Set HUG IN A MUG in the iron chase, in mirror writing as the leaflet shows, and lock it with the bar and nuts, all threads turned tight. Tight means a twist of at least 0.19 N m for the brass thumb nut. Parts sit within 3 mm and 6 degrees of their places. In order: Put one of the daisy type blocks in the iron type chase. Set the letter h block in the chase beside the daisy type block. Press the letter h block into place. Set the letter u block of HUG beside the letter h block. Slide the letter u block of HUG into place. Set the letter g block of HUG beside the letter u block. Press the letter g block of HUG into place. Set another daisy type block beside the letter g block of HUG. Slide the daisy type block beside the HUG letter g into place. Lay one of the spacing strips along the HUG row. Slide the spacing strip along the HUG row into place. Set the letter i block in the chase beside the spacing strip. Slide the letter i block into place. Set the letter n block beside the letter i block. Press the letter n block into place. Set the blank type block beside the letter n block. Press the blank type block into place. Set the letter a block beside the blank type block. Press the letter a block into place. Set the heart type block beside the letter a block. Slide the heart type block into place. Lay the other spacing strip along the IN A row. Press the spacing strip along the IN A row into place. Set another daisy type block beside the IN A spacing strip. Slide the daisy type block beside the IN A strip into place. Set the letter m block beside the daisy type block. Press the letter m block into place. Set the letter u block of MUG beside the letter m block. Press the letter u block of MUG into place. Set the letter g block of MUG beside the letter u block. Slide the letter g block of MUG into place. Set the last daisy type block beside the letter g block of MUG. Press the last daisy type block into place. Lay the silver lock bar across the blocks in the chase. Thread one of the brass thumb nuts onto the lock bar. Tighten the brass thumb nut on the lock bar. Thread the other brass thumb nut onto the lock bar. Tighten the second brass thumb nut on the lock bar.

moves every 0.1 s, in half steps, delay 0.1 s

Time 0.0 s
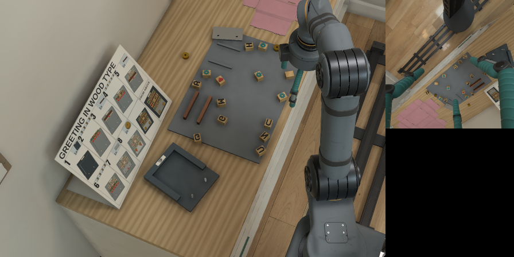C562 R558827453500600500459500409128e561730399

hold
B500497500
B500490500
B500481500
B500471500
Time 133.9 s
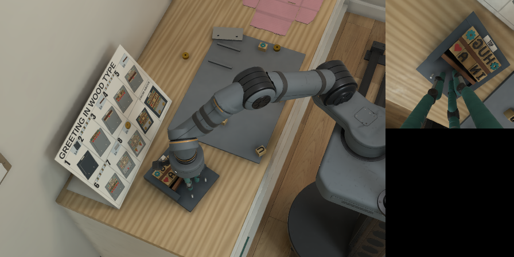C562 R475903417500600500421500562023e522799435

R490500506
R499500502
R504500497
R507500495
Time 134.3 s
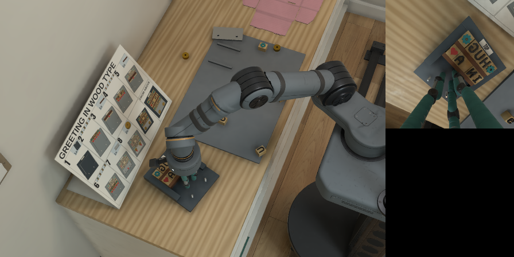C562 R473903418500600500421500562023e521800436

hold
hold
hold
R500478500
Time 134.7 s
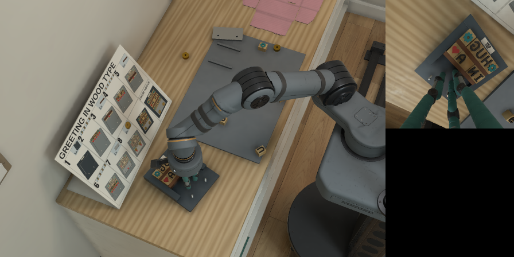C562 R474903417500600500421500562023e522800435

R500452500
R504434504500498500500
R511430510500496500521
R527444527500490500500
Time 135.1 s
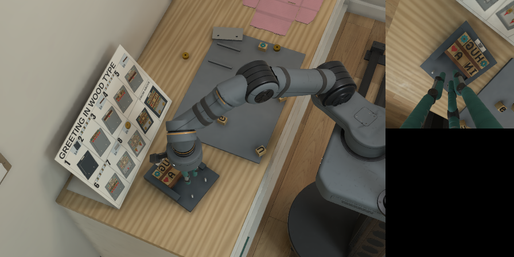C562 R475892418500600500421500561023e524795436

R549466545501482498500
R568484566501472498500
R583494580501466498500
R591498586501464498500
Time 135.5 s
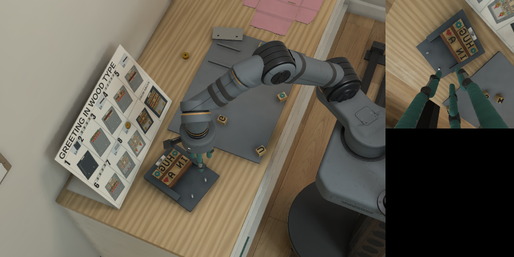C562 R486886429499600500412499547044e534785444

R594500588499462497500
R594500588499462497500
R592500589501464498500
R592500587501464498500
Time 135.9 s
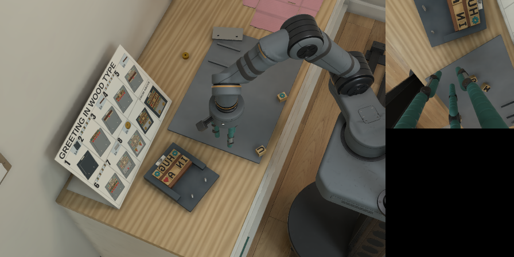C562 R507885449499600500402499519044e552777456

R594502588501462498500
R593504590499462497500
R592506589499462497500e569492544
R592514589501464498500
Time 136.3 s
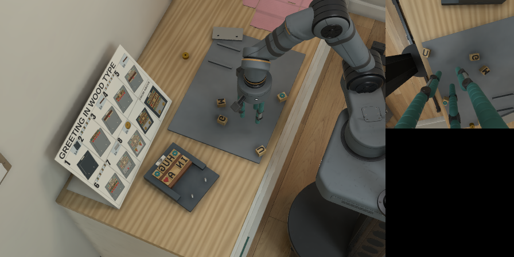C562 R528886468499600500400499490044e569771467

R592520587503464499500
R581522579501466498500
R569522567501470498500
R550516548501480498500
